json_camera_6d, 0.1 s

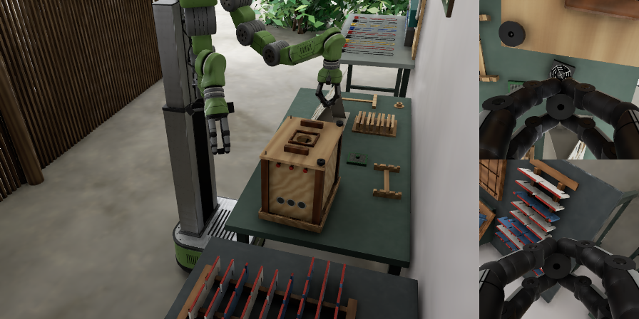R -55 -31 1235, 12 99 -4, -11 5 99, 0, tips 19 -9 147, 18 5 147, -18 5 147, -18 -10 147. L 356 -231 1692, 4 84 54, -96 -12 25, 0, tips 19 9 147, 18 -6 147, -18 -6 147, -18 9 147. Base. Camera 1085, -4 -84 -54
{"right": {"position": [-0.055, -0.031, 1.235], "rotation": [-0.987, 0.116, -0.110, -0.105, 0.050, 0.993], "gripper": 0.000, "thumb": [0.019, -0.009, 0.147], "index": [0.018, 0.005, 0.147], "middle": [-0.018, 0.005, 0.147], "ring": [-0.018, -0.010, 0.147]}, "left": {"position": [0.356, -0.231, 1.692], "rotation": [-0.277, 0.527, -0.804, -0.960, -0.116, 0.255], "gripper": 0.000, "thumb": [0.019, 0.009, 0.147], "index": [0.018, -0.006, 0.147], "middle": [-0.018, -0.006, 0.147], "ring": [-0.018, 0.009, 0.147]}, "base": [0.000, 0.000, 0.000]}

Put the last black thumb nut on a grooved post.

{"right": {"position": [-0.055, -0.032, 1.235], "rotation": [-0.987, 0.115, -0.111, -0.106, 0.051, 0.993], "gripper": 0.000, "thumb": [0.019, -0.005, 0.145], "index": [0.018, -0.001, 0.144], "middle": [-0.018, -0.001, 0.144], "ring": [-0.018, -0.003, 0.144]}, "left": {"position": [0.357, -0.231, 1.693], "rotation": [-0.276, 0.526, -0.804, -0.960, -0.115, 0.254], "gripper": 0.000, "thumb": [0.019, 0.004, 0.145], "index": [0.018, 0.000, 0.144], "middle": [-0.018, -0.002, 0.145], "ring": [-0.018, 0.004, 0.144]}, "base": [-0.051, -0.017, 0.000]}
